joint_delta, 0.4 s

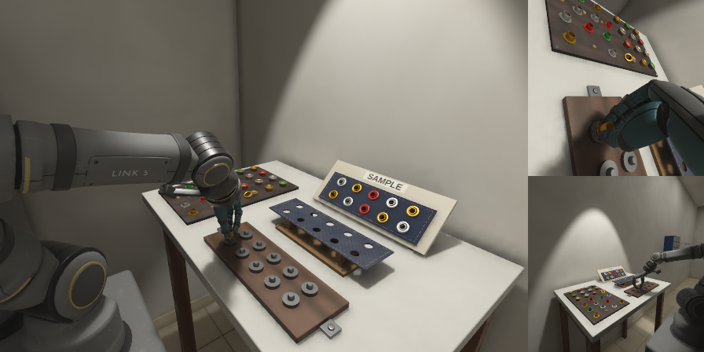R joints -41 -40 -47 135 -3 46 -45, 343 -8 35, 0 0 -100, 76 64 0, 8, tips 13 28 105, 18 50 106, 4 48 105. Torso joints 380. Base. Camera 106 -458 359, 54 75 -38, 81 -58 0

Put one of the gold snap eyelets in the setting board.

R498502490513499484493492t500507498i500494498m500498499 B500500500
